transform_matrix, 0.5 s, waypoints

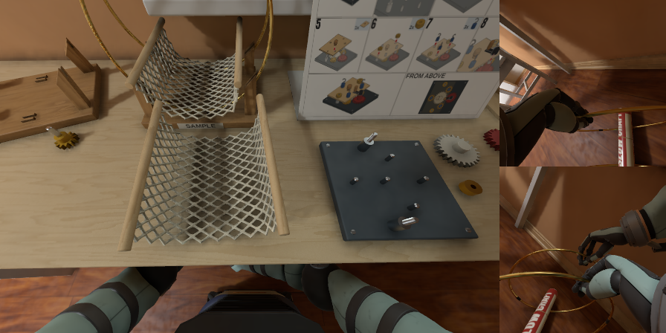R 480 112 285, 21 23 -95, 95 19 25, 0, tips 11 48 100, 17 35 102, 3 38 105. L 562 136 289, -7 -12 -99, -43 -89 14, 0, tips 9 -42 102, 18 -40 104, 3 -44 106. Base. Head 0 32. Camera 325 1 1064, 49 0 -87, 0 -100 0
right matrix: -0.235 0.949 0.209 0.480 0.954 0.185 0.234 0.112 0.184 0.254 -0.950 0.285; gripper: 0.000; thumb: 0.011 0.048 0.100; index: 0.017 0.035 0.102; middle: 0.003 0.038 0.105
left matrix: 0.899 -0.432 -0.072 0.562 -0.437 -0.891 -0.119 0.136 -0.013 0.139 -0.990 0.289; gripper: 0.000; thumb: 0.009 -0.042 0.102; index: 0.018 -0.040 0.104; middle: 0.003 -0.044 0.106
base: 0.000 0.000 0.000
head: 0.000 0.559

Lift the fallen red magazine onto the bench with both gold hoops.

right matrix: -0.235 0.949 0.209 0.471 0.955 0.185 0.234 0.108 0.183 0.254 -0.950 0.290; thumb: 0.016 0.060 0.092; index: 0.016 0.025 0.097; middle: 0.004 0.031 0.100
left matrix: 0.899 -0.431 -0.072 0.561 -0.437 -0.892 -0.119 0.136 -0.013 0.138 -0.990 0.300; thumb: 0.007 -0.053 0.097; index: 0.017 -0.035 0.102; middle: 0.004 -0.037 0.103
head: 0.002 0.561
